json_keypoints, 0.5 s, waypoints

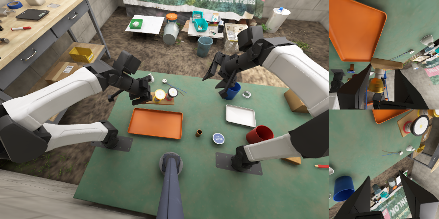R 344 -127 992, 37 45 -82, 3 87 49, 75. L 258 173 934, 35 -47 -81, 94 22 27, 59. Camera -93 11 1430, 51 9 -85, 17 -99 0
{"right": {"points": [300.0, -180.1, 1089.5, 343.1, -168.1, 968.5, 345.5, -85.2, 1014.8]}, "left": {"points": [216.4, 229.4, 1031.4, 295.0, 181.1, 945.0, 220.7, 164.0, 923.3]}}

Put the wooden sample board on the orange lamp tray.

{"right": {"points": [280.6, -235.1, 1087.8, 338.6, -231.3, 972.6, 327.4, -144.3, 1009.0]}, "left": {"points": [192.1, 243.7, 991.1, 243.5, 166.1, 906.6, 169.0, 159.2, 900.9]}}
